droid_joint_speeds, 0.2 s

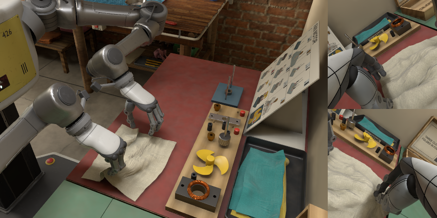R joints 72 54 -81 140 37 -88 105, 537 -85 64, 3 7 -100, 100 0 3, 0, tips 18 45 131, 25 51 134, 3 49 133, -11 49 131. L joints 68 53 -79 140 35 -90 104, 533 85 54, 2 -7 -100, -100 0 -2, 51, tips 13 -17 134, 25 -84 135, 6 -84 136, -11 -85 132. Torso joints 564. Base. Camera 854 -514 677, -30 72 -63, 92 39 1

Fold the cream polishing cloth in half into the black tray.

[0.00, 0.00, 0.00, 0.00, 0.00, 0.00, 0.00, 1.00, 0.000, 0.000, 0.000, 0.000, 0.000, 0.000, 0.000, 0.000, 0.000, 0.000, 0.000, 0.000, -0.02, -0.13, -0.09, 0.04, -0.11, -0.16, 0.08, 0.55, 0.000, 0.008, 0.000, 0.000, -0.008, 0.000, 0.000, -0.007, 0.000, 0.000, -0.008, 0.000, 0.000, 0.000, 0.000, 0.00]
